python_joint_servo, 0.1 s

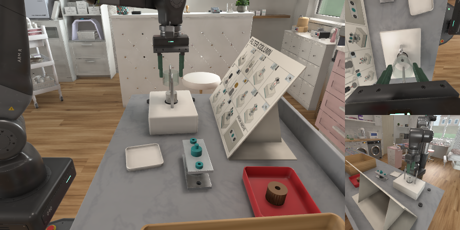R joints -33 28 68 0 84 -62, 521 226 179, -1 0 -100, -100 -9 1, 55. Torso joints 360. Base. Camera 547 -519 413, -3 88 -47, 100 2 -2
arm.servo_j([-0.582, 0.489, 1.194, 0.002, 1.466, -1.079])
arm.gripper.move(0.055)
torso.move(0.360)
base.move(0.000, 0.000, 0.000)

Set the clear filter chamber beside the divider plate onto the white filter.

arm.servo_j([-0.583, 0.500, 1.238, 0.001, 1.407, -1.078])
arm.gripper.move(0.046)
